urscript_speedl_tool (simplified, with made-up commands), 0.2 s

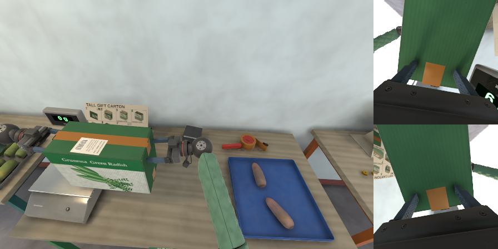R -132 562 450, -99 16 6, -6 0 -100, 91. L -543 562 486, 99 16 -6, 6 1 100, 91. Base. Camera 915, 2 68 74, 100 -2 0

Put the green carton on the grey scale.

right: speedl(in_tool([-0.038, 0.008, 0.258, 0.00, 0.00, 0.00]), a=5)
right: rq_move(47)
left: speedl(in_tool([0.040, -0.002, -0.260, 0.01, -0.01, -0.01]), a=5)
left: rq_move(46)
set_base([0.000, 0.000, 0.00])
